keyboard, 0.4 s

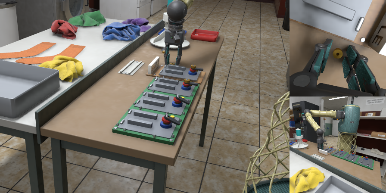R 154 495 1456, 1 100 0, -97 1 26, 35. Camera 515, 2 42 91, 100 -5 0

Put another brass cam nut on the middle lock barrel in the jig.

> r2 x35
